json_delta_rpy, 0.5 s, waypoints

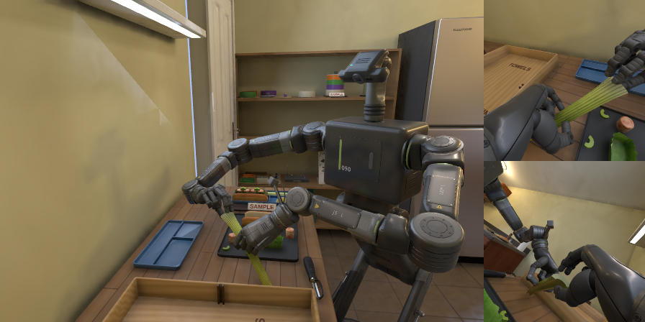R 479 -193 1002, 6 86 -50, 5 50 87, 28, tips 16 25 124, 24 67 125, 6 69 125, -10 40 66, -21 39 60. L 482 -94 933, -5 -55 -83, -100 7 2, 11, tips 17 -29 106, 17 -65 109, 6 -45 63, -10 -43 56, -22 -42 51. Base. Camera 967 535 1404, -58 -77 -26, -79 61 -2

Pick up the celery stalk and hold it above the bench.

{"right": {"position": {"x": -0.1, "y": -0.1, "z": 0.1}, "rotation": {"roll": -0.1, "pitch": -0.8, "yaw": 0.3}, "grip": 0.13, "thumb": {"thumb_x": -0.7, "thumb_y": 6.8, "thumb_z": 0.0}, "index": {"index_x": 0.0, "index_y": -10.7, "index_z": 0.1}, "middle": {"middle_x": 0.0, "middle_y": -7.8, "middle_z": 0.0}, "ring": {"ring_x": 0.6, "ring_y": 0.1, "ring_z": 0.0}, "little": {"little_x": 0.1, "little_y": 0.1, "little_z": -0.1}}, "left": {"position": {"x": -0.1, "y": 0.0, "z": 0.2}, "grip": 0.00, "thumb": {"thumb_x": 0.4, "thumb_y": -3.6, "thumb_z": -1.7}, "index": {"index_x": 1.2, "index_y": 6.6, "index_z": -3.5}, "middle": {"middle_x": 0.0, "middle_y": 0.3, "middle_z": 0.2}, "ring": {"ring_x": -0.2, "ring_y": -0.3, "ring_z": -0.4}, "little": {"little_x": 0.8, "little_y": 1.0, "little_z": 0.9}}, "base": {"forward": 0.1, "left": 0.0, "turn_left": 0.0}}
